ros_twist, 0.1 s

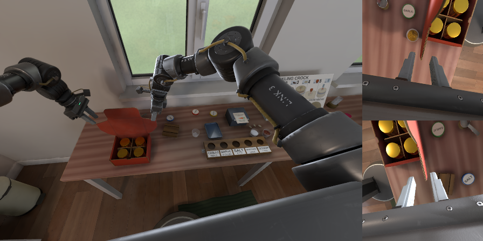R 618 34 237, 2 30 -95, 100 -9 -1, 30. L 652 331 236, -3 -31 -95, -99 10 0, 30. Base. Camera 127 -16 762, 63 -12 -77, -19 -98 0

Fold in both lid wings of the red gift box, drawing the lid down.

right_twist: {linear: {x: 0.000, y: 0.000, z: 0.000}, angular: {x: 0.00, y: 0.00, z: 0.00}}
right_gripper: {position: 0.030}
left_twist: {linear: {x: 0.000, y: 0.000, z: 0.000}, angular: {x: 0.00, y: 0.00, z: 0.00}}
left_gripper: {position: 0.030}
cmd_vel: {linear: {x: 0.000, y: 0.000}, angular: {z: 0.00}}
